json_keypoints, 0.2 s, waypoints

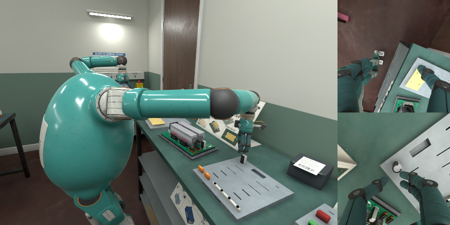R 535 -407 89, -1 0 -100, -69 -72 0, 25, tips 0 -21 146, 12 21 147, -12 21 147. L 267 403 220, -1 0 -100, 99 15 -1, 105, tips 0 62 145, 12 -61 147, -12 -61 147. Base. Camera -145 -787 482, 54 78 -31, 83 -56 2
{"right": {"points": [535.6, -407.1, 209.4, 550.4, -390.3, 89.4, 519.3, -423.0, 89.4], "thumb": [0.0, -21.4, 145.6], "index": [11.5, 20.6, 146.8], "middle": [-11.5, 21.2, 147.2]}, "left": {"points": [267.9, 402.7, 339.7, 328.7, 412.3, 219.2, 204.9, 393.2, 220.3], "thumb": [0.0, 61.7, 145.4], "index": [11.5, -60.6, 146.6], "middle": [-11.5, -60.6, 146.7]}, "base": [0.0, 0.0, 0.000]}

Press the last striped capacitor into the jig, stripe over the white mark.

{"right": {"points": [541.4, -424.0, 209.4, 554.5, -406.1, 89.4, 526.8, -441.0, 89.4], "thumb": [0.0, -20.8, 145.7], "index": [11.5, 19.9, 146.7], "middle": [-11.5, 21.3, 147.1]}, "left": {"points": [267.8, 402.7, 339.2, 328.5, 411.8, 218.6, 204.8, 393.0, 219.9], "thumb": [0.0, 61.2, 145.0], "index": [11.5, -61.0, 146.5], "middle": [-11.5, -61.0, 146.7]}, "base": [0.1, 0.1, 0.000]}
